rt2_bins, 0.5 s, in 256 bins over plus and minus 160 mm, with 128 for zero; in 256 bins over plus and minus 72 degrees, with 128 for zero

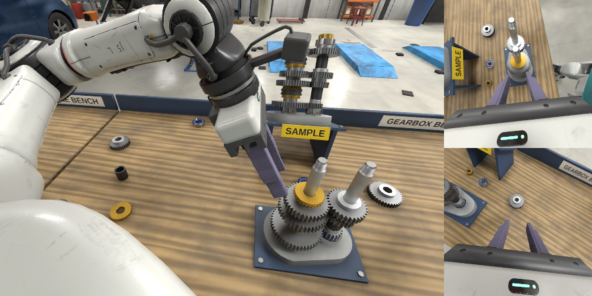R 593 -175 146, 33 45 -83, 81 -58 0, 47. L 383 142 183, 25 -39 -89, -85 -53 0, 45. Base. Head 40 40. Camera 135 55 455, 58 49 -64, 65 -76 0

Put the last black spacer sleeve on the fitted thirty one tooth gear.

0 128 128 128 128 128 128 162 101 217 107 128 128 126 165 128 128 128 128 128
